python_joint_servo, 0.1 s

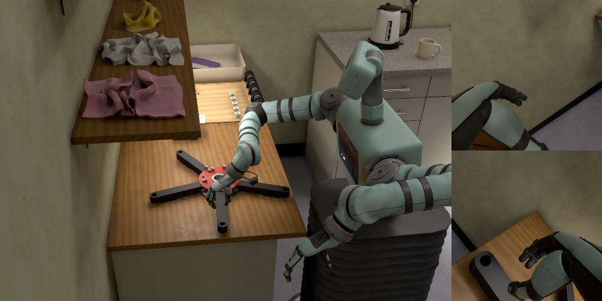R joints 70 43 -65 113 67 -99 106, 508 -63 89, 0 0 -100, 99 12 0, 30, tips 12 18 105, 20 60 105, 5 60 105. L joints 63 142 -57 125 -82 51 -172, 360 470 311, 0 0 -100, -98 -18 0, 81, tips 13 10 103, 18 -89 104, 3 -90 105. Torso joints 212. Base. Camera 629 1225 1123, -9 -84 -54, -99 11 0
right.servo_j([1.216, 0.756, -1.129, 1.970, 1.162, -1.731, 1.843])
right.gripper.move(0.030)
right.move_thumb(0.012, 0.018, 0.105)
right.move_index(0.020, 0.060, 0.105)
right.move_middle(0.005, 0.060, 0.105)
left.servo_j([1.107, 2.478, -0.996, 2.184, -1.427, 0.894, -3.009])
left.gripper.move(0.081)
left.move_thumb(0.013, 0.010, 0.103)
left.move_index(0.018, -0.089, 0.104)
left.move_middle(0.003, -0.090, 0.105)
torso.move(0.212)
base.move(0.000, 0.000, 0.000)

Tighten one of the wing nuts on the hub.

right.servo_j([1.179, 0.878, -1.082, 2.003, 1.172, -1.463, 1.438])
right.gripper.move(0.028)
right.move_thumb(0.013, 0.020, 0.104)
right.move_index(0.020, 0.059, 0.105)
left.move_middle(0.003, -0.089, 0.105)
